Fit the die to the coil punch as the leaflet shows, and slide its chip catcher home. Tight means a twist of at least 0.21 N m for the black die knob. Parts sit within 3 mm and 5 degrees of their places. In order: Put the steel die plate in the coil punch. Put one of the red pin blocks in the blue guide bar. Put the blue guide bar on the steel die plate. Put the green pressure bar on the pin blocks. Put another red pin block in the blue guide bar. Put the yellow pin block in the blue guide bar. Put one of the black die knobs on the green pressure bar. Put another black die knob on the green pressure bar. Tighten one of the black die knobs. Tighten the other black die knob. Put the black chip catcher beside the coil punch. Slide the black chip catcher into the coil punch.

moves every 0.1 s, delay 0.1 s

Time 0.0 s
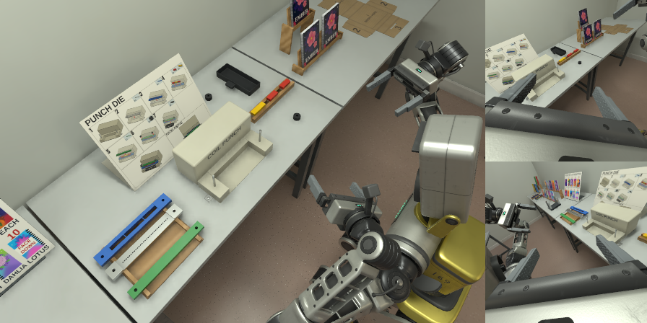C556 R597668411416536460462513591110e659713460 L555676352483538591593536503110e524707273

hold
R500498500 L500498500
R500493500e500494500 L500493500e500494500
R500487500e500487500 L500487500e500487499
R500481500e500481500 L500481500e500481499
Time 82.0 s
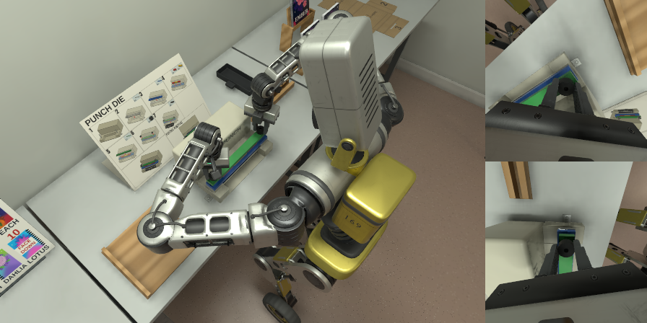C556 R518735440500600500590500457029e576657475 L477735392500600500400500497028e451689326

hold
R500502499500498500510 L499502501500498500510
R500501499500492500509 L499501501500492500500
R500501499499473500500 L500500500500473500500
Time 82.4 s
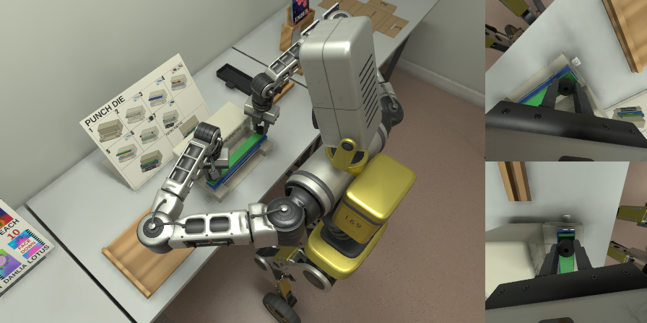C556 R518735440500600500588500453034e576656475 L477735392500600500400500501038e451689326

R501499500499454500500 L500499499500454500500
R500499500500445500500 L500499500500445500500
R500500500500443500500 L500500500500443501500
R500500500500443500500e501505502 L500500500500442500500
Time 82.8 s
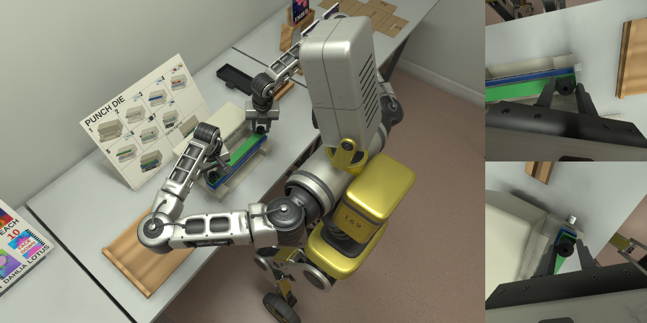C556 R518735440500600500600500509038e577659477 L477735392500600500416500446038e451689326

R500500500500443500500 L500500500500442500500
R500500500500443500500 L500500500500442500500e500498500
R500500500500443500500 L500500500500442500500
R500500500500442500500 L500500500500443500500
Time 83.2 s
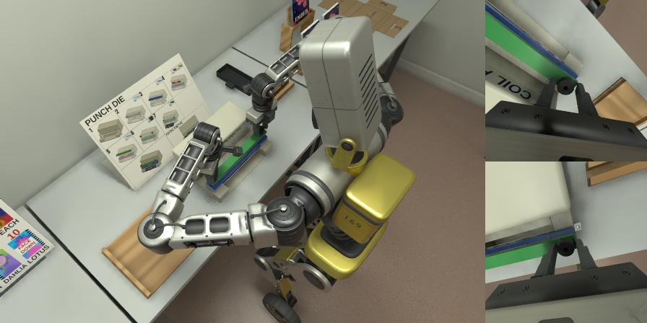C556 R518735440500600500560500580038e577662477 L477735392500600500485500401038e451690326

R500500500500442500500e500505501 L500501500500443500500
R500501501500443500500 L500501500500442500500
R500500500500443500500 L500500500500442500500
R500500500500443500500 L500499500500442500500
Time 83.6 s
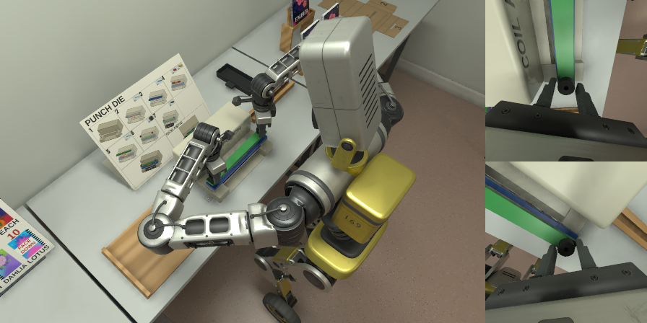C556 R518735440500600500480500598038e577664478 L477735392501600500564500423038e451690326

R500500500500443500500e500503501 L500500500500443500500e499498500
R500500500500442500500 L500500500500443500500
R500500500500442500500 L500500500500442501500
R500501500500443499500 L500500500500442500500
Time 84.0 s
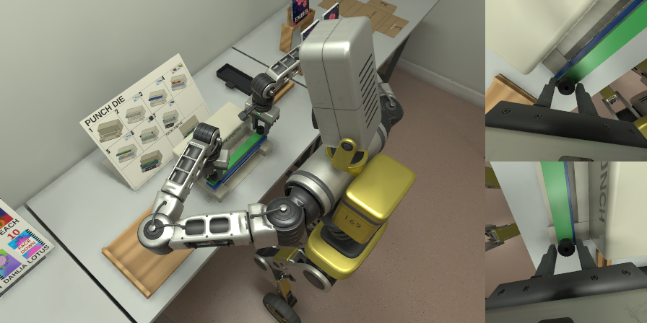C556 R518735440500600500413499550038e577667479 L477735392501600500600499497038e451690326

R500500500500443499500e499502500 L500500501500443500500
R500500500500443500500 L500500500500443500500
R500500500500443500500 L500500500500442500500
R500501500500442500500 L500500500500442500500
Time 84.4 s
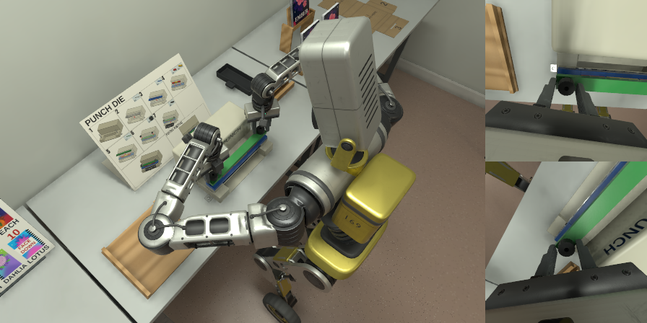C556 R518735440500600500402500479038e577668479 L477735393500600501576500565038e451691326

R499500500500442500500e501502501 L500500500500442500500
R500500500500443500500 L500500500500443500500e500499501
R500500500500443499500 L500500500500443500500
R500500500500443499500 L500500500500442500500
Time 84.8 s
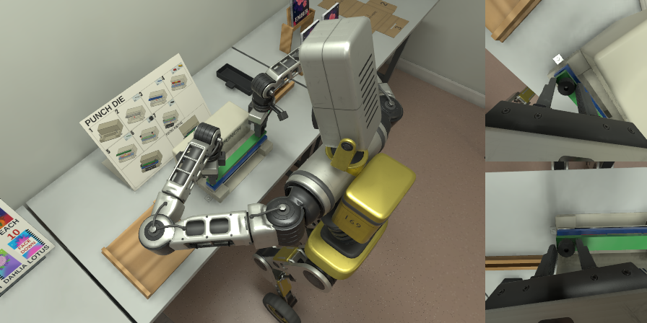C556 R518735440499600500461500408038e578670480 L477735392500600501490499600038e451692326

R500500500500447500484 L500501500500446500484
R500500500500468500500 L500501500500468500500
R500500500500494500500 L500501500500495500500
R500501500500524500500e501495500 L500501500500525500500
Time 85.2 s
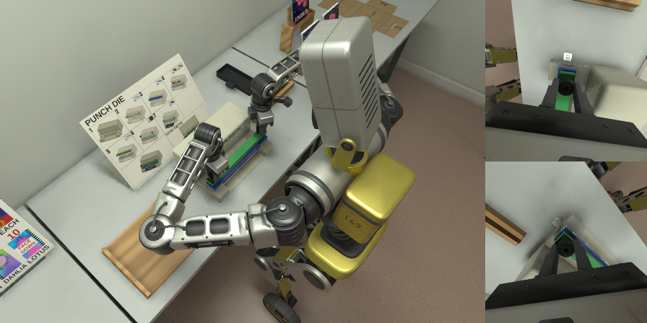C556 R518735440500600500527500404029e578672480 L477735392499600500430499571028e451692326

R501501500500547500500 L500501500500547500492
R501501500500558500490 L500501500500557500500
R500501500500559500500 L500501500500559500500e500496500
R500501500500559500500 L500501500500559500500
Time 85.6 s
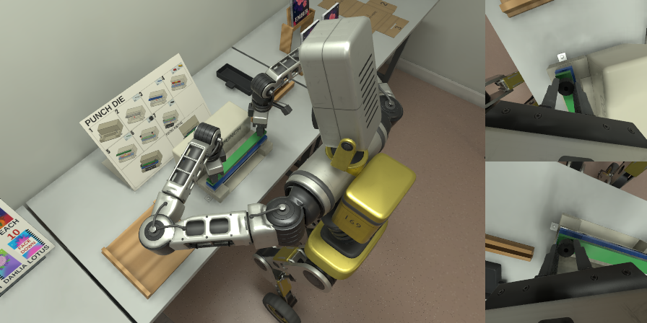C556 R518736440500600500484500401029e578670480 L477735392500600500466499594028e451692326

R500501500500559500500 L500501500500559500500
R501501500500559500500e500495499 L500501500500559500500
R501501500500559500500 L500501499500559500500
R501501500500559500500 L500501499500559500500
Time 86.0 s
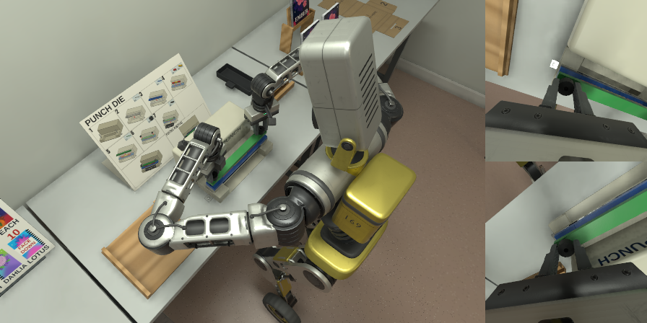C556 R518736440500600500414500448029e577669479 L477735393500600501550499587028e451691326

R501501500500559500500e500495499 L500501499500559500500
R501501500500559500500 L500501499500559500500
R501501500500559500500 L500501499500559500500
R501501500500559500500 L499501499500559500500e500495500
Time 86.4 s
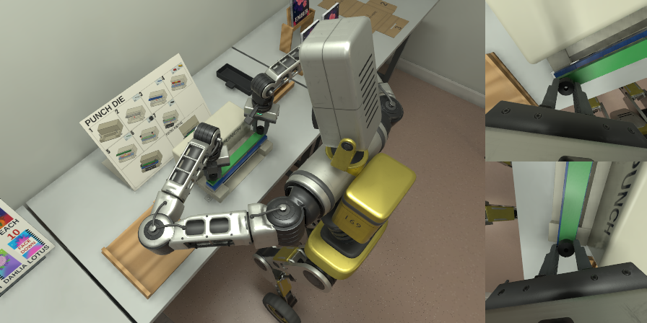C556 R518736440500600500409500542029e577667479 L477735393500600501600500507027e451691326

R501501500500560500500e501493499 L499501499500559500500
R501501500500560500500 L499501499500559500500
R501501500500559500500 L499501499500559500500
R501501500500559500500 L499501499500559500500
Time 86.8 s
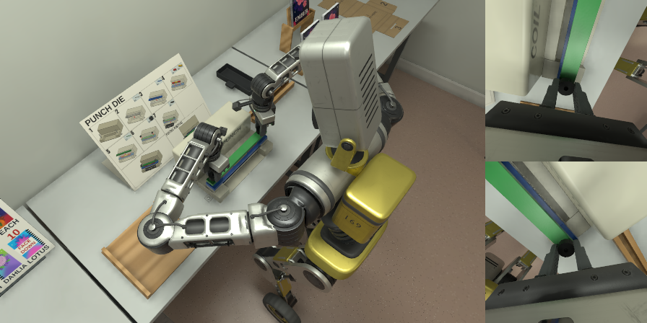C556 R518736440500600500474500597029e577665478 L477735393501600500570500428027e451689326

R501501500500559500500e500492498 L499501499500559500500
R501501500500559500500 L499501499500559500500
R501501500500559500500 L499501499500559500500
R501501500500559500500 L499501499500559500500
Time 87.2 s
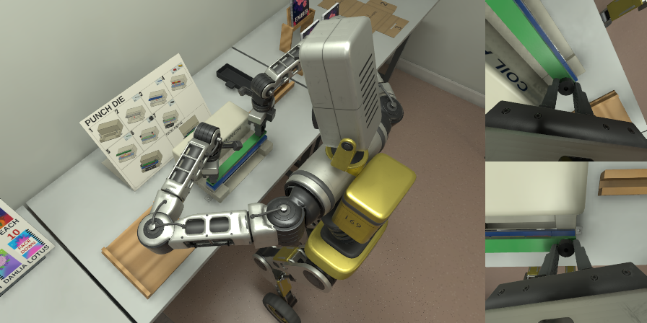C556 R518736440500600500557500582029e577662478 L477735393501600500490500400027e451689326

R501501500500559500500e499492497 L499501500500559500500
R501501500500559500500 L499501500500559500500
R501501500500559500500 L499501500500559500500
R501501500500559500500 L499501500500560500500e500497500
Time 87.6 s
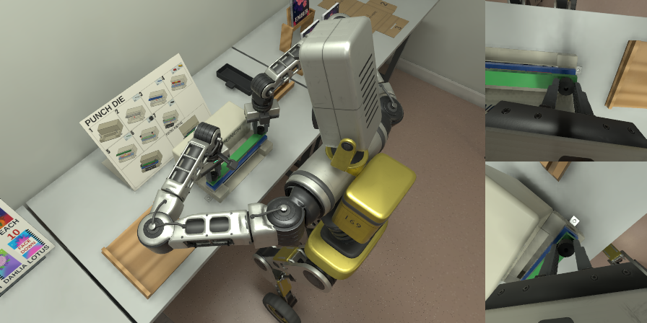C556 R518736440500600500598500520029e576660477 L477735392500600499424500435027e451689326

R501501500500555500500 L499501500500556500500
R501501500500535500500 L499501500500535500500
R501501500500514500500 L499501500500513500500
hold
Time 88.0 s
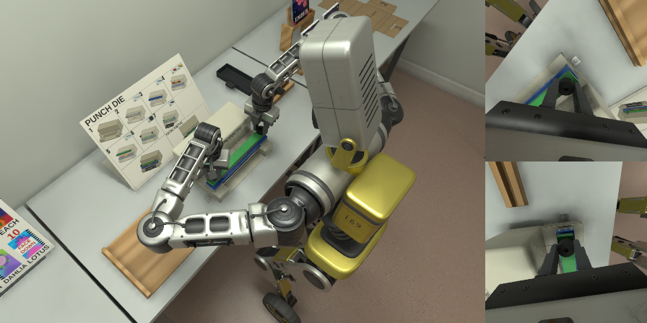C556 R518736440500600500581500441029e576657476 L477735392500600499401500513027e451689326

hold
R501501500500497500510 L499501500500497500511
R501501500500491500500 L499501500500492500500
R500500500500472500500 L499500500500472500500
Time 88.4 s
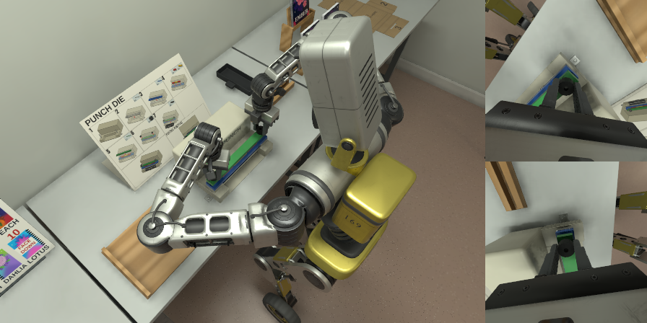C556 R518736440500600500580500439038e576657476 L477735392500600499401500514029e451689326

R499499500500453500500e500504501 L500499500500452500500
R499499500500443500500 L500499500500443500500
R500499500500441500500 L500500500500441500500e500499500
R500500500500441500500 L500500500500441500500
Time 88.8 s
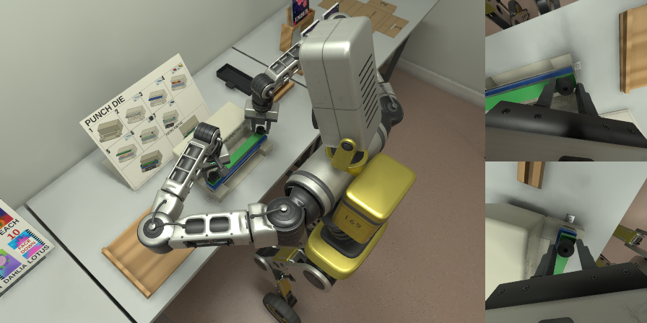C556 R518736440500600500600500494039e576659476 L477735392500600499410500457038e451689326

R500501500500441500500 L500500500500441501500
R500500500500441500500e501504502 L500500500500441500500
R500500500500441500500 L501500501500441500500
R500500499500441500500 L500500500500441500500
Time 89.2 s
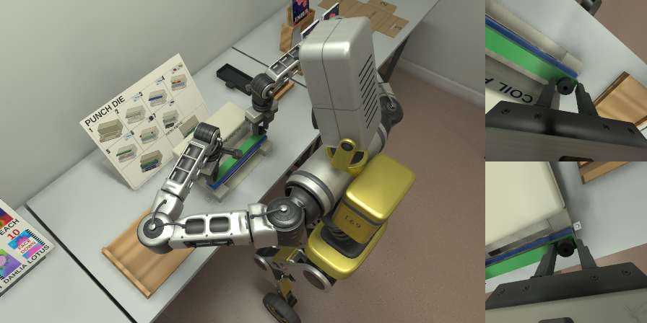C556 R518736440500600500569500572039e577662477 L477735392500600499475500403038e451689326

R500500500500441500500 L500500500500441500500
R500500501500441500500 L500500500500441500500
R500500500500441500500e500504501 L500500500500441500500e500499499
R500500500500441500500 L500500500500441500500
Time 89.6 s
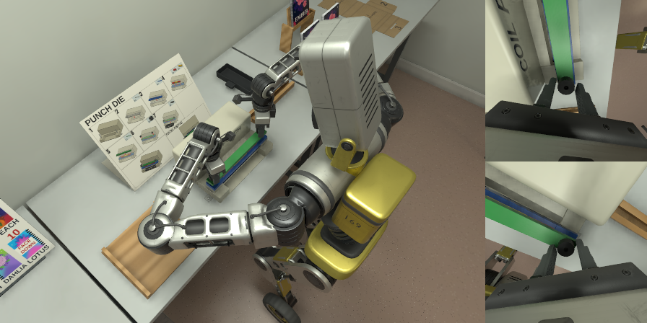C556 R518736440500600500489500599039e577665478 L477735392501600500558499418038e451690326

R500500500500440500500 L500500500500441500500
R500501500500440499500 L500501500500441500500
R500500500500441500500e500501500 L500500500500441501500
R500500500500441500500 L500500500500441500500
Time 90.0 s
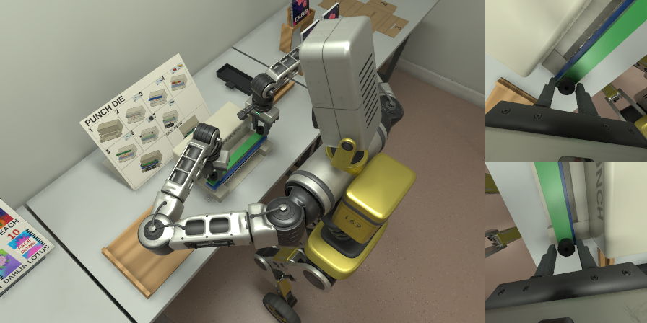C556 R518736440500600500417500555039e577668479 L477736392501600500600499491038e451691325

R500500500500441500500 L500500500500441500500e500499501
R500500500500441500500 L500500500500441500500
R500500500500441500500 L500500500500441500500
R500500500500441500500 L500500500500441500500
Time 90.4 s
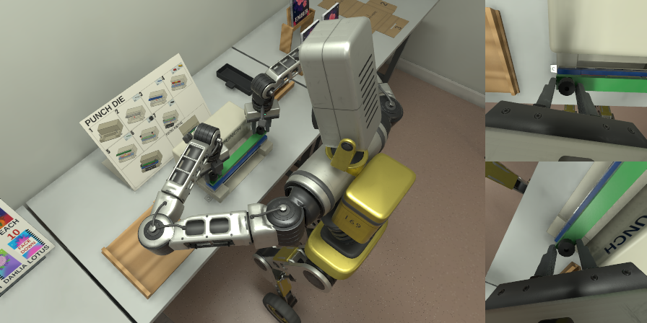C556 R518736440500600500404500472039e578669479 L477736392500600501571500570038e451691326

R500500500500441500500e498502499 L500500500500441500500
R500500500500441499500 L500500500500441500500
R500500500500441500500 L500500500500441500500
R500501500500441500500 L500500500500440500500e500499501
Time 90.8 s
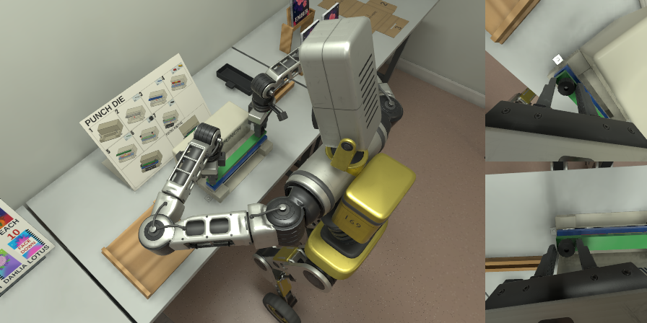C556 R518736440500600500460500409039e578670480 L477735392500600501492499600038e451692326

R500500500500445500483 L500500500500445500484
R500500500500467500500 L500500500500467500500
R500500500500494500500 L500501500500494500500
R500501500500524500500 L500501500500525500500
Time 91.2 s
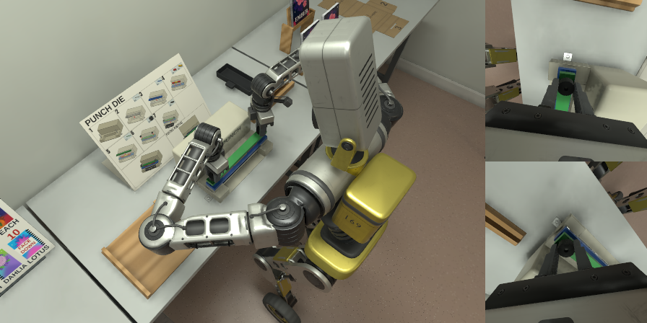C556 R518736440500600500530500404029e578672480 L477735392499600500428499570028e451692326

R500501500500547500500e498495498 L500501500500547500500
R500501500500557500490 L500501500499557500500
R500501500500559500500 L500501500499559500490
R500501500500559500500 L500501500500559500500
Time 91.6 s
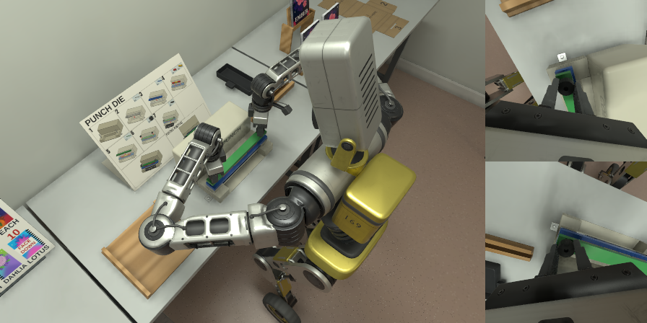C556 R518736440500600500475500403029e578671480 L477735392499600500476499597028e451692326

R500501500500559500500e498495498 L500501500500559500500
R500501501500560500500 L500501499500559500500
R500501501500560500500 L500501499500560500500e500496499
R501501501500559500500 L500501499499560500500
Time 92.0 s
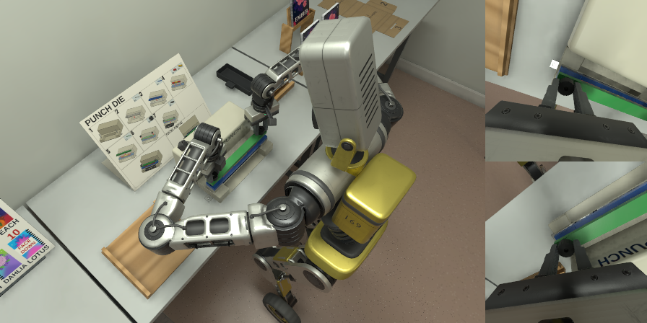C556 R518736440500600500410500457029e577669479 L477735393500600501559499581028e451691326

R501501501500559500500 L500501499499559500500
R501501501500559500500e499494498 L500501499499559500500
R501501501500559500500 L500501499499559500500
R501501501500559500500 L499501498500559500500
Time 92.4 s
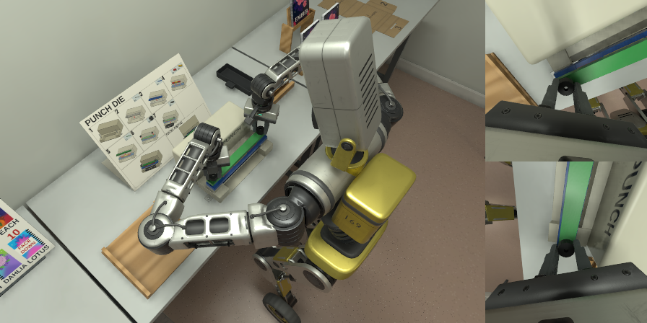C556 R518736440500600500409500541029e577667479 L477736393500600501600500507028e451690326

R501501501500559500500 L499501498500559500500
R501501501500559500500e501494499 L499501499499559500500
R502501500500560500500 L499501499499559501500
R502501500500560500500 L499501499500559501500e500497500
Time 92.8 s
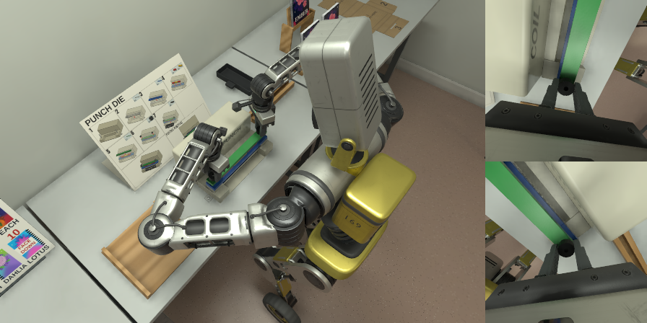C556 R518736440500600500462500593029e577665478 L477736393501600501577500436028e451690326

R502501500500559500500 L499501499500559500500
R502501500500559499500 L498501499500559500500
R502501500500559499500 L498501499500559500500
R501501500500559500500e499492497 L498501500500559501500
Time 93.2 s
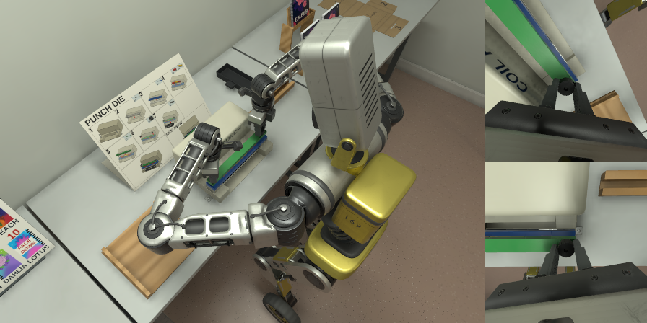C556 R518736440500600500556500583029e577663478 L477736393501600500490500401028e451690326

R501501500500559500500 L498501500500559501500
R501501499500559500500 L498501500500559500500e499496498
R501501499500559500500 L499501500500558500500
R501501499500559500500 L499501500500558500500
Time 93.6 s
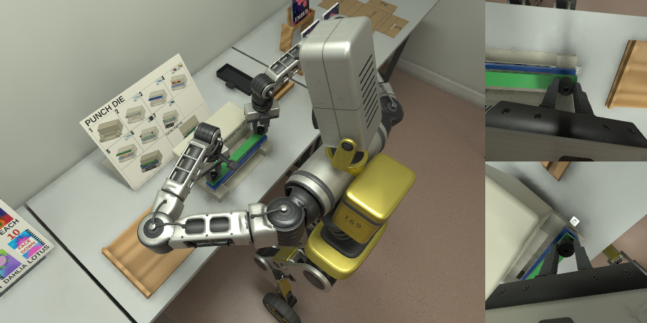C556 R518736440500600500599500510029e576661477 L477736392500600499417500444028e451689326

R501501499500555500500e499491497 L499501500500555500500
R501501499500535500500 L499501500500535500500
L499501500500513500500
R500501499500502500500
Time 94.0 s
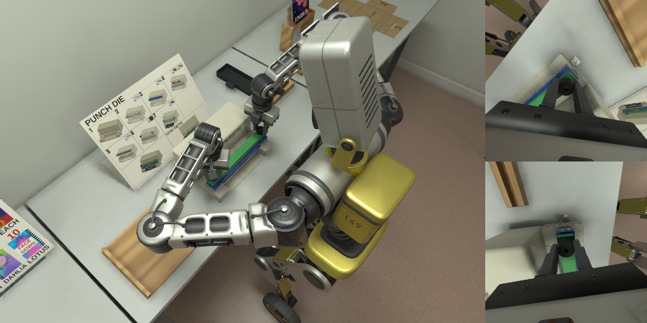C556 R518736440500600500581500441029e576658476 L477736392500600499401500512028e451688326

L499501500500500500500
hold
R500501499500499500510 L499501501500499500510
R500501499500497500509 L499501501500498500500
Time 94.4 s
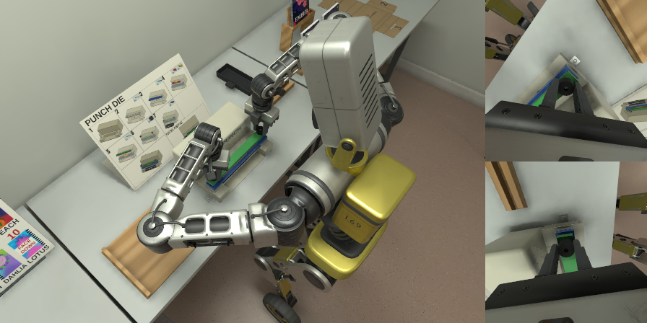C556 R518736440500600500580500439029e576658476 L477736392500600499401500515028e451688326

R500500500500492500500 L500500500501492500500
R500499500500473500500 L501499500501473500500
R500499500500453500500 L500499500500453500500
R500500500499443500500 L500500500500443500500
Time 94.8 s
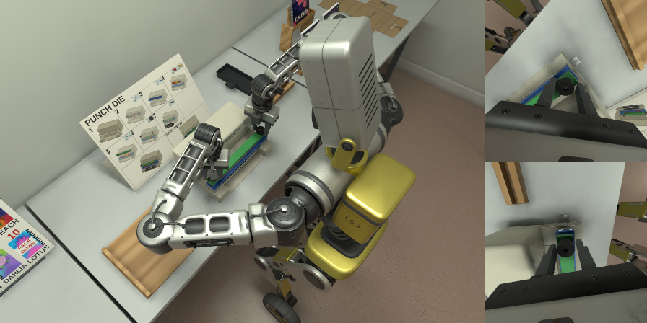C556 R518736440500600500589500455038e576658476 L477736392500600500400500497038e451689326

R500500500499441500500e502506503 L500500500500441500500
R500500500500441500500 L500500500500441500500
R500500500500441500500 L500500500500441500500e500497501
R500500500500441500500 L500500500500441500500
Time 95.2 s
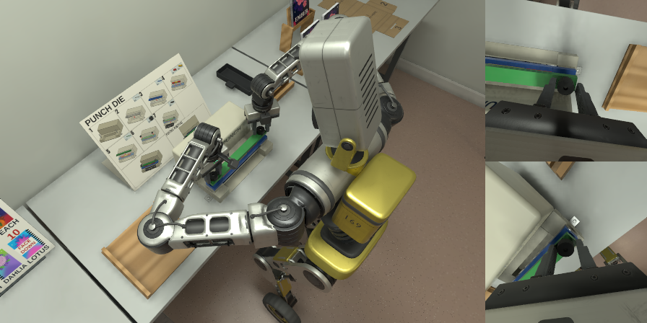C556 R518736440500600500593500537038e577661477 L477736392500600500436500423038e451689326

R500500500500441500500 L500500500500441500500
R500500500500441500500e501504502 L500500500500441500500
R500501500500441500500 L500500500500441500500
R500500500499441500500 L500500500500441500500
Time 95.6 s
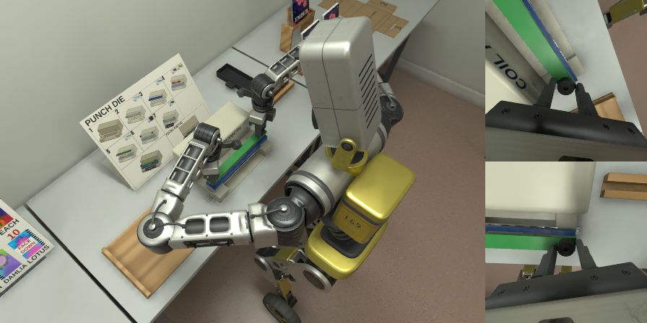C556 R518736440501600500531500595038e577664478 L477736392500600500518500402038e451689326

R500500500499441500500 L500500500500441500500
R500500501500441500500e501503501 L500500500500441500500
R500500500500441500500 L500500500500441500500
R500500500500441500500 L500500500500441500500
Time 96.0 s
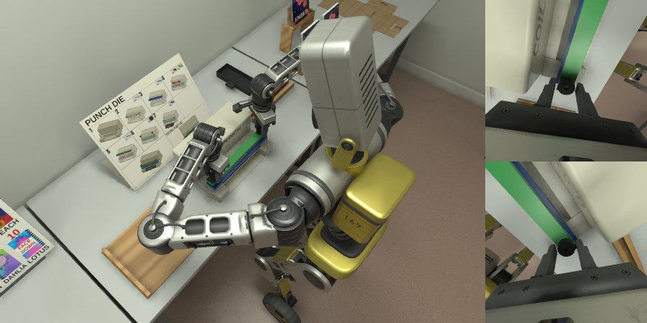C556 R518736440500600500448500585038e577667479 L477736392501600500587500450038e451690326

R500500500500441500500 L500500500500441500500
R500500500500441500500e500502501 L500500500500441500500e499498499
R500500500500441500500 L500500500500441500500
R500500500500441500500 L500500500500441500500
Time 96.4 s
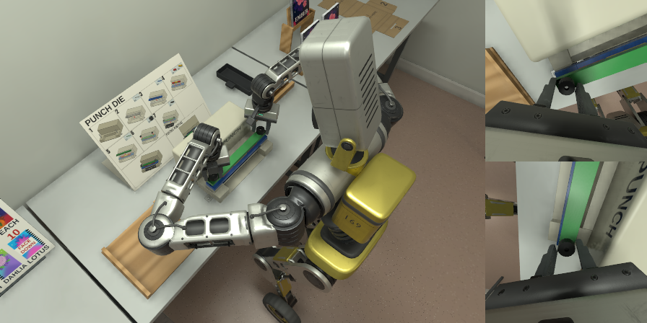C556 R518736440500600500401500515038e577668479 L477736392500600500594499534038e451690325

R500500500500441500500 L500500500500441500500
R500500500500441500500e500502500 L500500500500441500500
R500500500500441500500 L500500500499441500500
R500500500500441499500 L500500500499441500500
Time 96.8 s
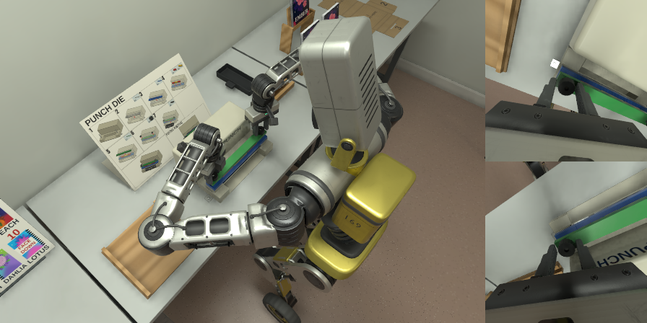C556 R518736440500600500425500434038e578670479 L477736392500600501535499594038e451691325

R500500500500441499500 L500500500500441500500
R500500500500441500500e500502500 L500501500500441500500e500499499
R500500500500445500484 L500500500500445500484
R500501500500467500500 L500500500500467500500
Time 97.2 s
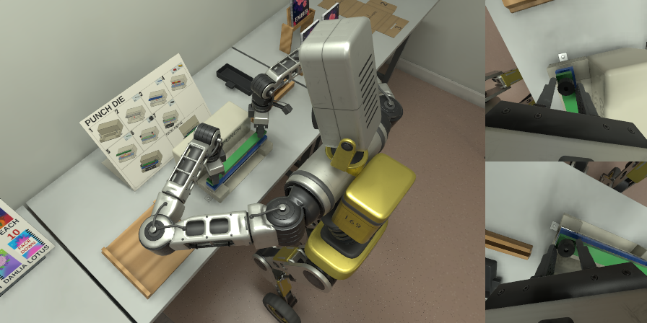C556 R518736440500600500502500400038e578672480 L477736392500600500451500587038e451692326

R500501500500494500500 L500501500500495500500
R500501500500524500500 L500501500500525500500
R500502500500547500500e499497499 L500501500500547500500
R500502500500558500490 L500501500500557500490
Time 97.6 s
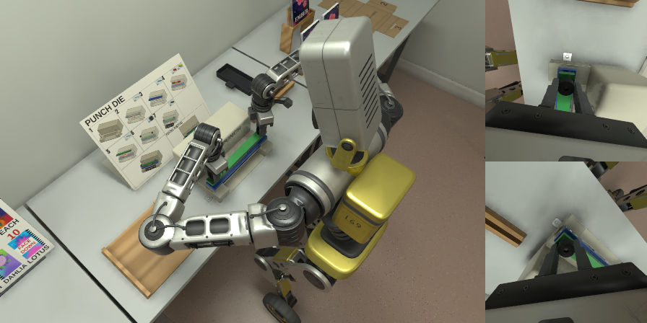C556 R518736440500600500516500401029e578672480 L477736392500600500439500579029e451692326

R500502500500560500500 L500501500500559500500
R500502500500560500500 L500501500500559500500
R500502501500560500500e500494499 L500501500500559500500
R500502501500560500500 L500501500500559500500
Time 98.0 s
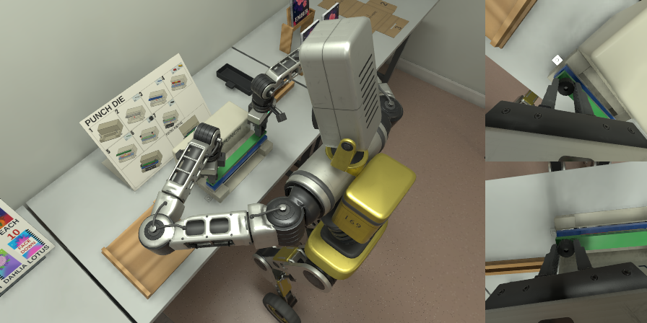C556 R518736440500600500445500416029e577671480 L477736393500600500509500600028e451691326

R500502501500560500500 L500501499500559500500e500497499
R500502501500560500500 L500501499500559500500
R501502501500560500500 L500501499500559500500
R501502501500560500500 L500501499500559500500
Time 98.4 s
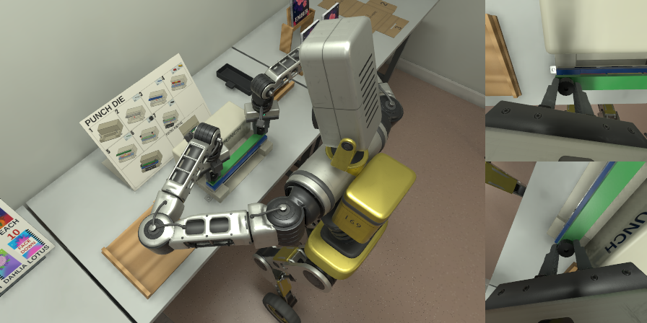C556 R518736440500600500401500488029e577669479 L477736393500600500582500557028e451691326

R501502501500560500500e501494499 L500501499500560500500
R501502501500560500500 L500501499500560500500
R501502501501559500500 L499501499500559500500e500497499
R502502501501559500500 L499501499500559500500
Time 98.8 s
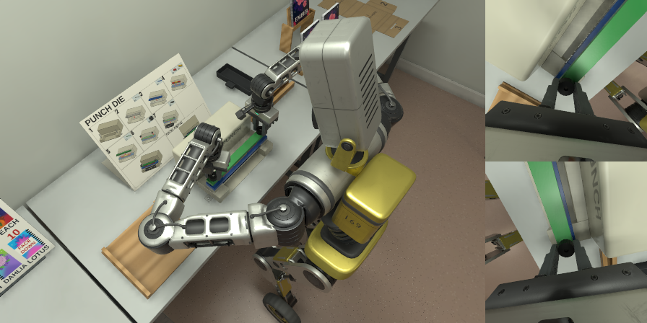C556 R518736440500600500435500576029e577667479 L477736393500600500593500464028e451691326

R502502501500560500500 L499501499500559500500
R502502500500560500500 L499501499500559500500
R502502500500560499500 L499501499500559500500
R502502500500560499500e499493498 L498501499500559500500
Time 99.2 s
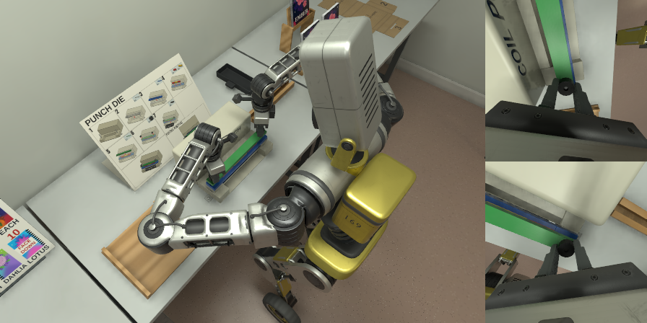C556 R518736440499600500516500599029e577665478 L477736393500600500532500405028e451690326

R502502500500560499500 L498501499500559500500
R502502499500560499500 L498501500500559500500e500496501
R502502499500559499500 L498501500500559500500
R502502499500559499500e499492497 L498501500500558500500
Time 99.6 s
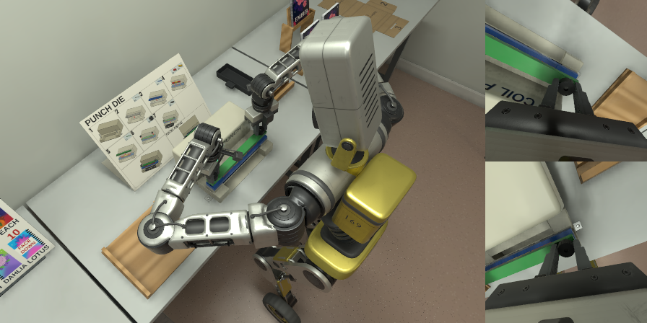C556 R518736440499600500586500551029e577663478 L477736392500600500448500414028e451689326

R501502499500560500500 L499501500500558500500
R501502499499560500500 L499501500500559500500
R501502499499556500500 L499501500500556500500
R501502499500535500500 L499501501500535500500
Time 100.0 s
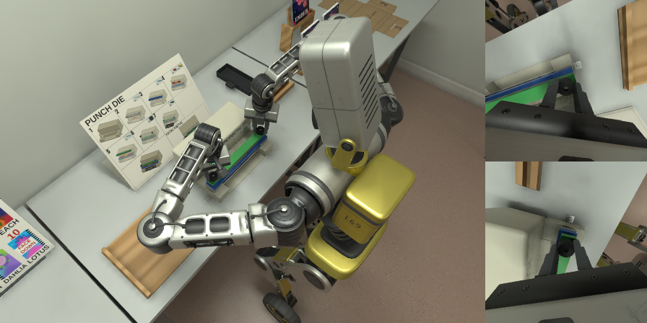C556 R518736440500600500595500468029e577660477 L477736392500600500401500484028e451689326

R500502499500513500500 L499501501500513500500
hold
hold
R500501499500499500510 L499501500500498500510
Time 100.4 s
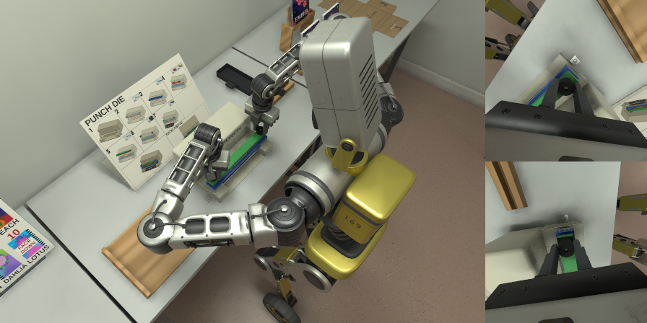C556 R518736440500600500580500440029e576659476 L477736392500600500401500515028e451689326

R500501499500493500509 L499501500500492500500
R500501499500473500500 L500500500500472500500
R500500500500453500500e501503502 L500499501500453500500e500497501
R500499501500443500500 L501500501500443500500
